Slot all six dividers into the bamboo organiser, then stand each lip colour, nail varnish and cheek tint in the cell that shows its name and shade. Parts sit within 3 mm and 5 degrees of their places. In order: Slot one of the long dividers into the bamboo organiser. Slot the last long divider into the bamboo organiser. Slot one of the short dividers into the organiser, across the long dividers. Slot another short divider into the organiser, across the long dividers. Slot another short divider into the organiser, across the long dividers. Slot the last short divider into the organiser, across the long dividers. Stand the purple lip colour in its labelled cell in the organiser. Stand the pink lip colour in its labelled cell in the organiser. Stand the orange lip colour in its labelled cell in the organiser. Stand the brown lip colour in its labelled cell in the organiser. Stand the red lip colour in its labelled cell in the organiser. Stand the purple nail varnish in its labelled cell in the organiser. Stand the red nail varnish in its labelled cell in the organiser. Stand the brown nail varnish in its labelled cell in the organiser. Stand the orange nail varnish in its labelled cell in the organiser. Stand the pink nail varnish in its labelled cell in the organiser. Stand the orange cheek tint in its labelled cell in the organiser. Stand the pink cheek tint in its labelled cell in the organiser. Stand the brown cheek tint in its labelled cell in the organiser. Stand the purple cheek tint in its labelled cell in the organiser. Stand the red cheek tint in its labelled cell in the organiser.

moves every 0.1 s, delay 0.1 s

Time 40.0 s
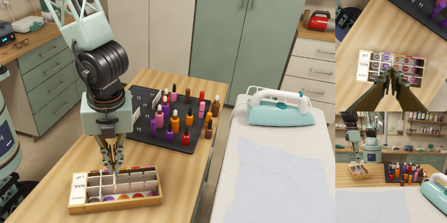C536 R467653395499600507599500515002e413468415

R500514499
R500515499
R500514500
R500509499
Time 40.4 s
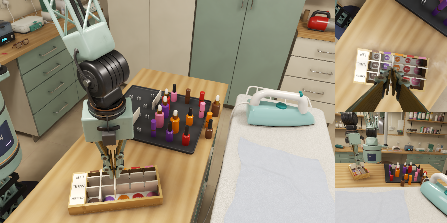C536 R467658394499600508599500516002e417471413

R500504498499500500500
R500504499496500499500
R500507502492500499500
R500511503493500499500
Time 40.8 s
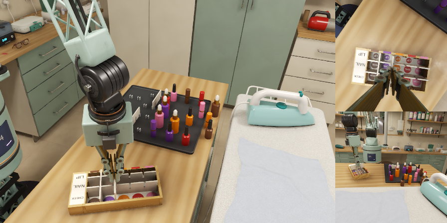C536 R467661394499600507599500516002e419472413

R500512502
R500512500
R500510501
R500506500
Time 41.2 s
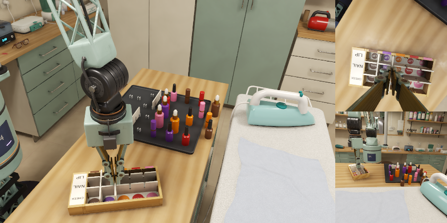C536 R467666394500600500599500516002e422474415

R500503500
hold
hold
hold
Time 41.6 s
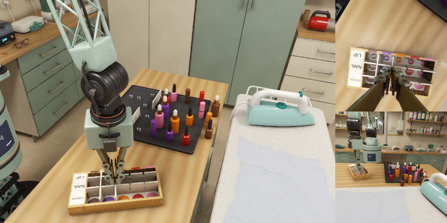C536 R467668395500600500599500516003e423475414

R500501500500500500510
R500501500500500500508
hold
R500500500
hold
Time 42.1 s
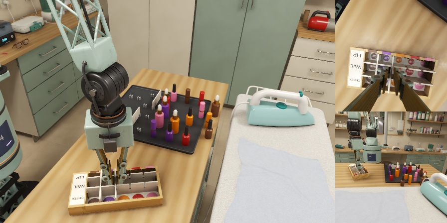C536 R467668395500600500599500516015e423476414

hold
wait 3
R500492500
R500484502
R500477514500501500500
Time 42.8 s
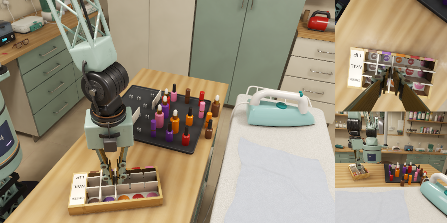C536 R467667395500600500599500516014e423475414

R501477527500503500504
R503482542500505500500
R503489552500507501500
R503496557501509501500
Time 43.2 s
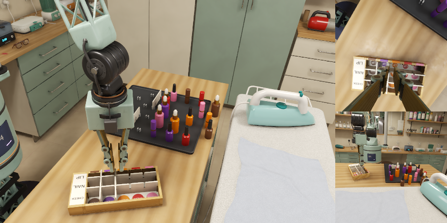C536 R468658405501600499599499512018e417468424

R503497558501510500500
R502499557502510500500
R502501557502510500500
R503501557502511500500
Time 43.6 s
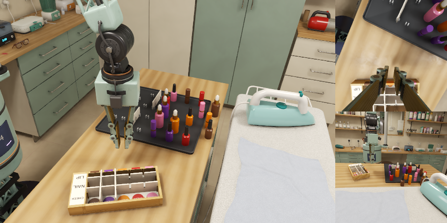C536 R469656429500600498600500498018e418466440

R503501557502511500500
R503501557502511500500
R503501558503510500500
R503502557503509500500
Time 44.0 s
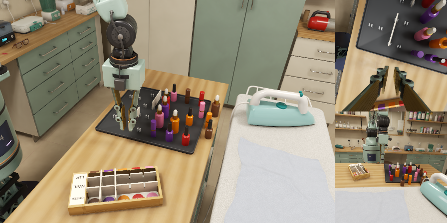C536 R471657453500600498598499482018e420465456

R503503554503507500500
R503504548502506500500
R502504538502504500500
R501507524
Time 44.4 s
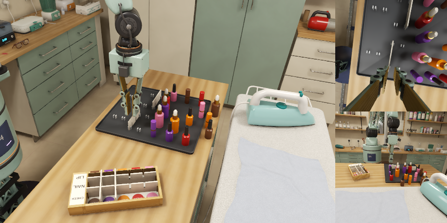C536 R472657475500600498596499471018e421467470

R500508511
R500506503
R500502500
hold
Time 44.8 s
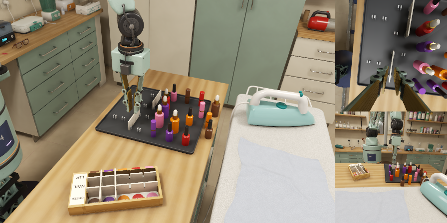C536 R472660482500600499595499470018e423469475

hold
R500504500
R500509500
R500516500500501501500
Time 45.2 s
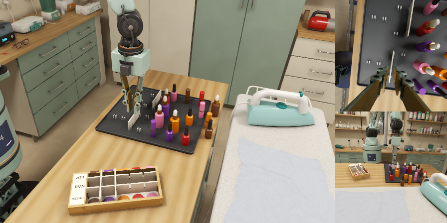C536 R472660482500600500595500470018e423469474

R500519500
R501518501
R500512501
R500507500
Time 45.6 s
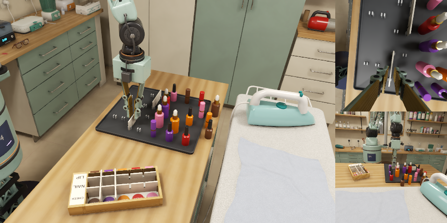C536 R473668482499600500595501469018e429474475

hold
hold
hold
R500500500500500499482
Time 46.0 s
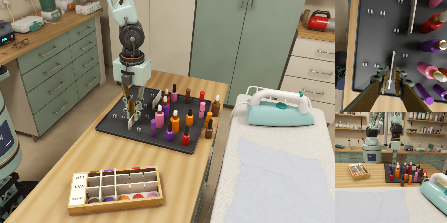C536 R473669482499600500595501469018e430475475

hold
hold
hold
hold
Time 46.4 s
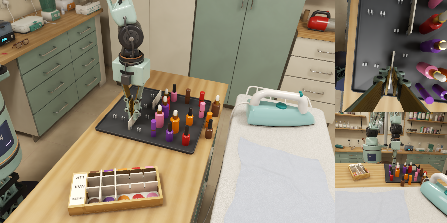C536 R473670482500600500595500469003e430475475

hold
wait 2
R500493500
R500485500
R500476500500503500500
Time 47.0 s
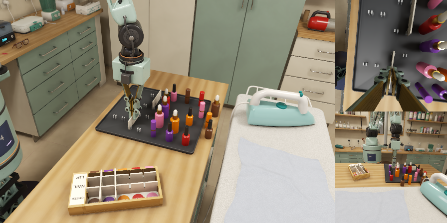C536 R473668482500600500595500469003e429474475

R500473499500507500500
R500473496500513501500
R500477492500517501500
R501482488500519501500
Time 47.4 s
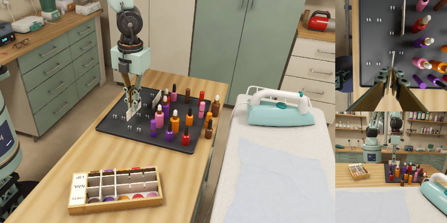C536 R473658481501600500591499459003e421467473

R501484485499519500500
R502486482499519500500
R502489481499519500500
R502492480499519500500
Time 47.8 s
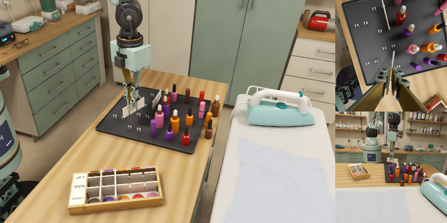C536 R473650474500600500574500433003e416463469

R502493479499518500500
R502494478498518499500
R502496477498519500500
R501497478499519500500
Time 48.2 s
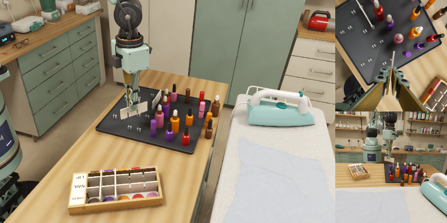C536 R474647465500600499553499415003e414461463

R501498478499519500500
R501499478499519499500
R502500478498519499500
R502500477498518499500
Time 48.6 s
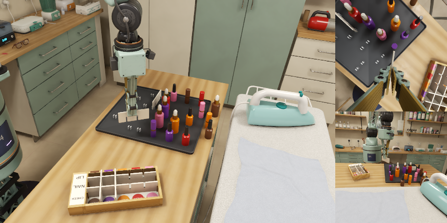C536 R474647456501600499527498404002e413461458

R502500477498518500500
R501501477499519499500
R501502478499519499500
R501501478499519499500
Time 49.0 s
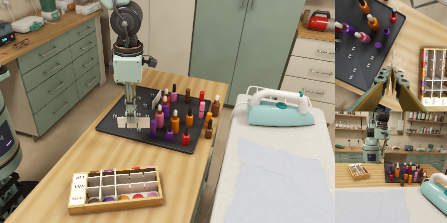C536 R475647446501600498499498400002e413461453

R502501478499519499500
R502501478499518500500
R502501478498518499500
R502501477498519499500
